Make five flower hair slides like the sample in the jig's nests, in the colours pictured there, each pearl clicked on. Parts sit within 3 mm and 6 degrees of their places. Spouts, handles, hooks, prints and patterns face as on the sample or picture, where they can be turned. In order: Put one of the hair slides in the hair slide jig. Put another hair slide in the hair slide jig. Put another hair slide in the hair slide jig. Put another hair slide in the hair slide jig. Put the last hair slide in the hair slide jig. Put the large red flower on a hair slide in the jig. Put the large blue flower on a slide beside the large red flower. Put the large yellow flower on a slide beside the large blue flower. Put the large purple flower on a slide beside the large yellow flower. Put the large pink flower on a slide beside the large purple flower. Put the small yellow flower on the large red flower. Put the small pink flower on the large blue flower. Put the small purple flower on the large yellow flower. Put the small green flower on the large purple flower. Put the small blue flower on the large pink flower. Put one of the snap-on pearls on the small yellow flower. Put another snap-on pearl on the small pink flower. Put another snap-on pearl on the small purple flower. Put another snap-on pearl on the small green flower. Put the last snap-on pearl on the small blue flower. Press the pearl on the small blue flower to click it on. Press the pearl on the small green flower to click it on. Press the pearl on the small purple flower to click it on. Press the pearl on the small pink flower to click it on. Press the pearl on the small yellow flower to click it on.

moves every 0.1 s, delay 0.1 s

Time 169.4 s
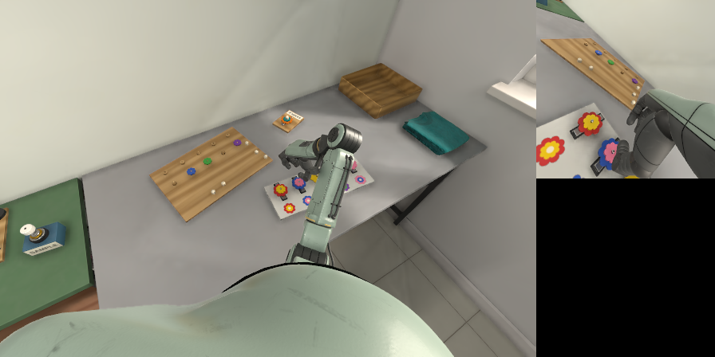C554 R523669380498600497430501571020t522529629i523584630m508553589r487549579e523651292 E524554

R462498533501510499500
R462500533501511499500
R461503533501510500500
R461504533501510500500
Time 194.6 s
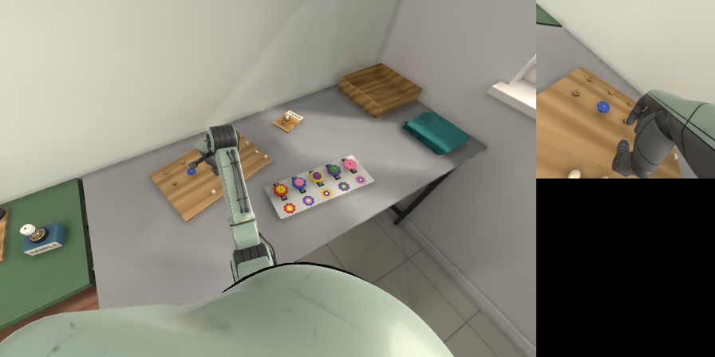C554 R445673389501600500443501582020t522529629i523584631m508553590r487548580e489651293 E524554

R471504500501501500500
R479503500501501500500
R486503499
R492503500
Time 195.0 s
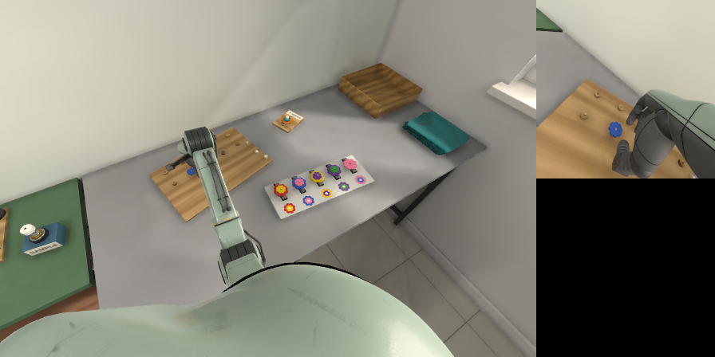C554 R431675389501600500445501583020t522529629i523584631m508553590r487548580e483650293 E524554

R496502500
hold
R500500500
hold
hold
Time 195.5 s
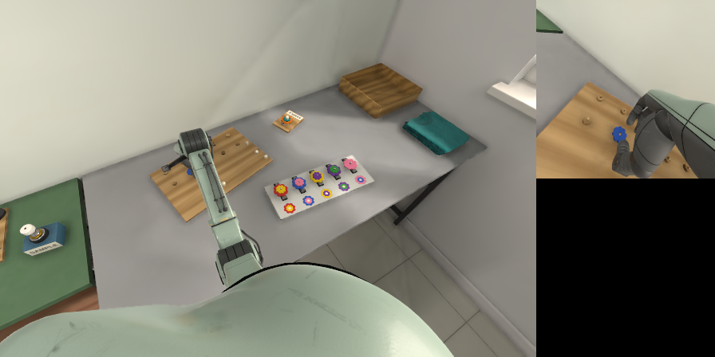C554 R429676389500600500445500583020t522529629i523584631m508553590r487548580e482649293 E524554

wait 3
R499503500
R498505501500501500500
R498506502
R498507501
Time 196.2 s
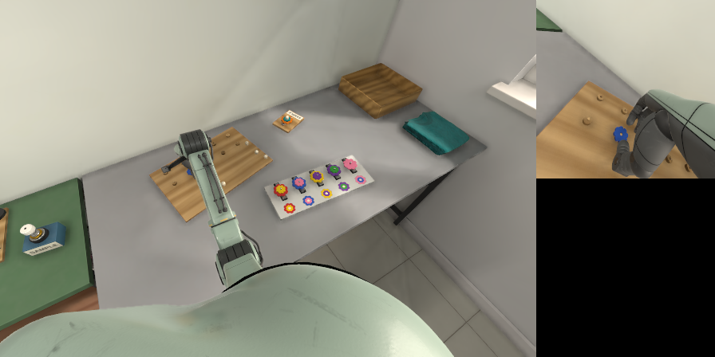C554 R428677389500600500445500584020t522529629i523584631m508553590r487548580e482649293 E524554

R499507500
R500507500
R501505500
R501504500
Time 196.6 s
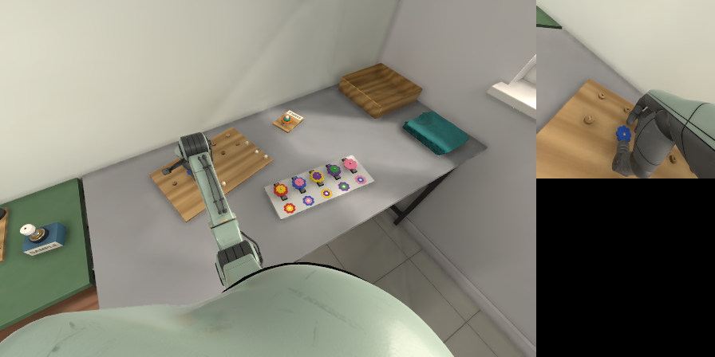C554 R428680389500600500446500584020t522529629i523584631m508553590r487548580e482650293 E524554

hold
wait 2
Rt500504500i500496500
Rt501505500i501494500
hold
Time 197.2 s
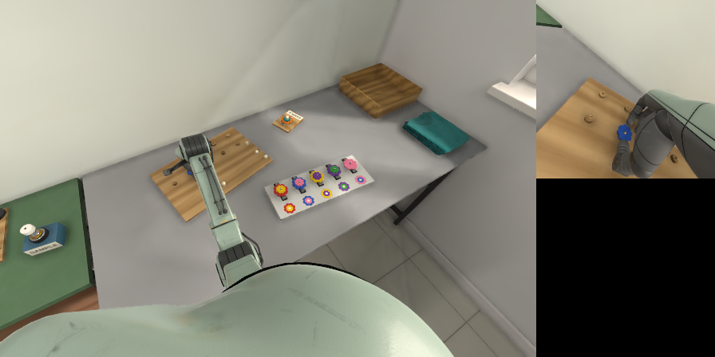C554 R428681389500600500446500584019t522530629i523583631m508553590r487548580e482650292 E524554

Ri501494500
Rt500497499i500499499
Rt500499498i500497498m500500499r500500499
Rt500501499i500497498m500500496r500500497
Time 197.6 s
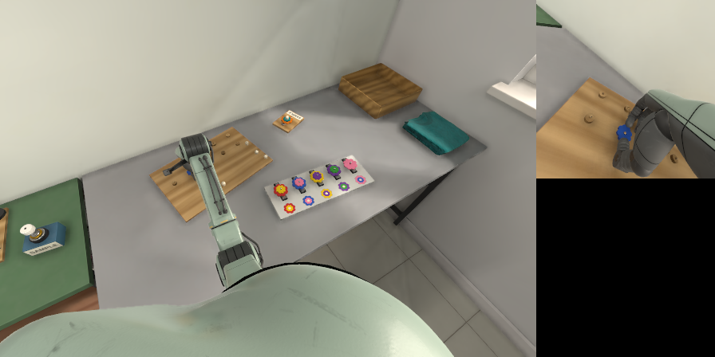C554 R428681390500600500446500584013t522533629i524578631m508553590r487548580e482650292 E524554

Rr500500496
Rt500503500i501495499m500500496r500500496
Rt500504498i501494498m500500496r500500497
R500498500t500505498i501493498m500500496r500500497
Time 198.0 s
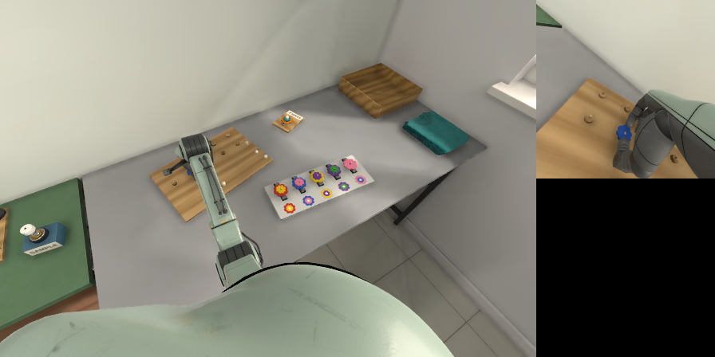C554 R428681390500600500446500584013t522533629i523578631m508553586r487548576e482650292 E524554

R500494500i501492497m500500496r500500497
R503490500m500500496r500501497
R509487500m500500496r500501497
R518487501500501501500m500500497r500501497
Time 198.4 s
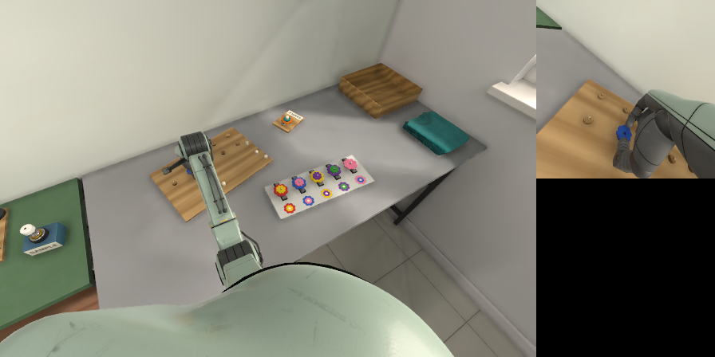C554 R429678389500600500446500584013t522533629i523577631m508553580r487549572e482650293 E524554

R529489501500503501500m500501497r500501497
R540491502500504500500
R549492503499505499500
R553493504499505500500i501493497r499502499
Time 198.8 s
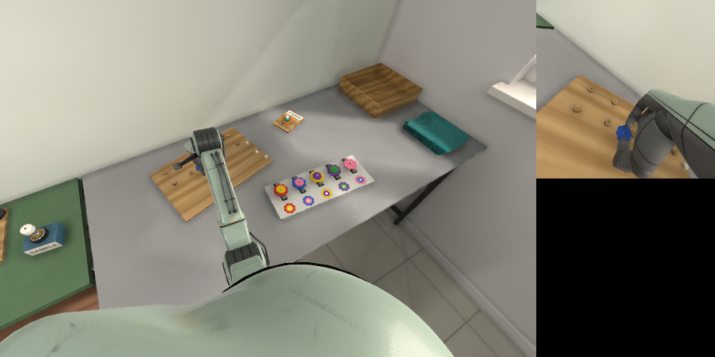C554 R441673390499600501449499586013t522533629i523577631m508554576r487550568e487651292 E524554

R555494503500505500500
R556495503500506499500
R555496503500506499500
R555498503499505499500
